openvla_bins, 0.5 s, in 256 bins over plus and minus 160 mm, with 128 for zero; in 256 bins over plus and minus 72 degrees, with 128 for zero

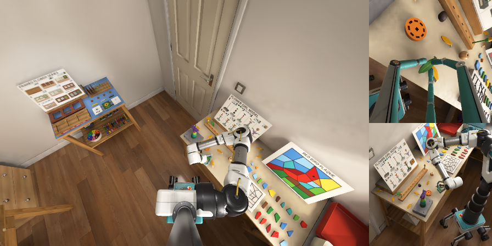R 223 310 1108, 54 20 81, 71 41 -57, 18, tips 0 -18 199, 7 4 197, -16 11 199. Base. Camera 1156, 0 -49 -87

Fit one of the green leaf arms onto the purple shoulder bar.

128 128 127 128 128 128 3 128 128 128 128 128 128 129 127 127 128 128 128
